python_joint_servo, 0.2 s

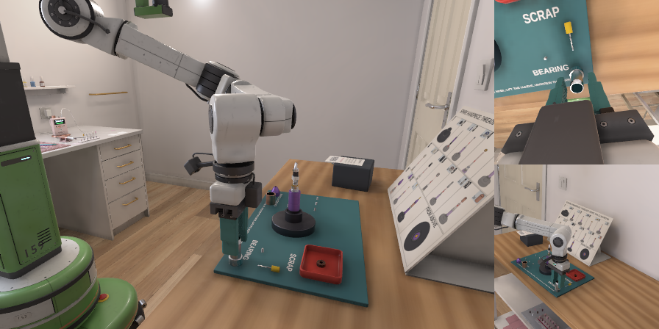R joints -29 65 93 83 -65 -85 -57, 797 -162 54, 0 0 -100, 0 -100 0, 37. Torso joints 482. Base. Camera 965 -584 340, -31 90 -29, 95 32 0
arm.servo_j([-0.498, 1.133, 1.617, 1.456, -1.138, -1.481, -0.991])
arm.gripper.move(0.037)
torso.move(0.482)
base.move(0.000, 0.000, 0.000)

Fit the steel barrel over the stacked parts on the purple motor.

arm.servo_j([-0.491, 1.111, 1.646, 1.416, -1.121, -1.434, -0.976])
